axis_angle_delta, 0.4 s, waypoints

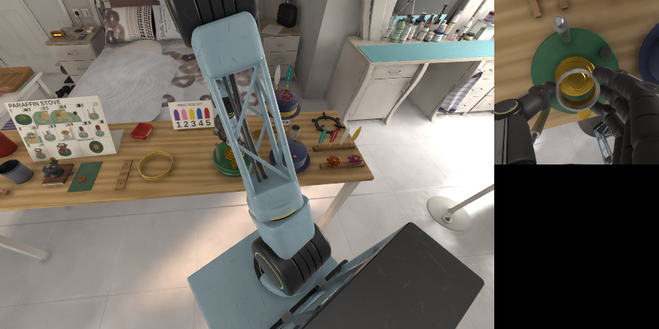R 612 -182 161, 9 -15 -98, -74 -67 3, 63, tips 0 -42 176, 30 33 177, 0 44 178, -30 33 177. Base. Camera 1 161 870, 50 -35 -79, -57 -82 0

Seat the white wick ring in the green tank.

position: 0.0 0.0 -4.6; rotation: 0.79 0.60 0.07 0.4; gripper: 4.8; thumb: 0.0 1.1 -0.2; index: 0.0 -0.3 -0.1; middle: 0.0 -1.2 -0.2; ring: 0.0 -0.3 -0.1
base: 0.0 0.0 0.0
